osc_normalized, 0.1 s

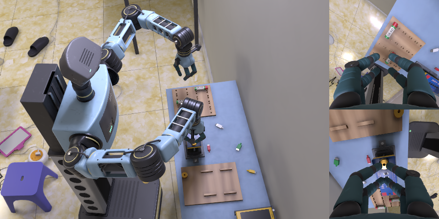R 442 12 110, 0 7 -100, -100 -4 0, 6, tips 18 -11 131, 19 12 131, -19 6 129, -19 -6 129. L 385 324 151, 0 -1 -100, 70 -71 1, 17, tips 19 17 131, 19 -17 131, -19 -17 130, -19 17 131. Base. Camera 531 -813 1411, -14 59 -80, 99 11 -9

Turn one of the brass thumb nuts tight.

[0.018, -0.013, 0.000, 0.000, 0.001, -0.347, 1.00, 0.000, 0.000, 0.000, 0.000, 0.000, 0.000, 0.000, 0.000, 0.000, 0.000, 0.000, 0.000, 0.000, 0.000, 0.000, 0.000, 0.000, 0.000, 0.69, 0.000, 0.000, 0.000, 0.000, 0.000, 0.000, 0.000, 0.000, 0.000, 0.000, 0.000, 0.000, 0.000, 0.000, 0.000]
